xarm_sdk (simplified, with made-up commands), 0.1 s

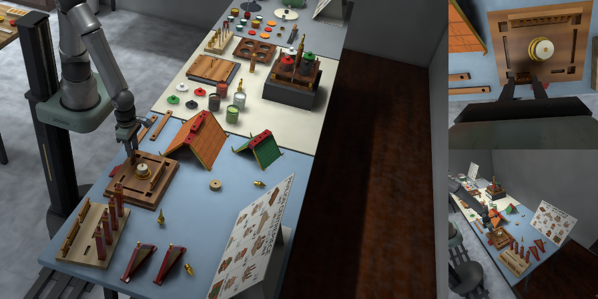R 370 -189 965, 13 0 -99, 3 -100 0, 35. Base. Camera 990 -1351 2149, -17 73 -66, 95 31 10
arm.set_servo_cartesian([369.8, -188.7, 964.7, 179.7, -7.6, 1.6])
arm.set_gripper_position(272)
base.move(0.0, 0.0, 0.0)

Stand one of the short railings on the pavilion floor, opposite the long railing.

arm.set_servo_cartesian([370.2, -188.9, 956.2, 179.7, -7.6, 1.6])
arm.set_gripper_position(0)
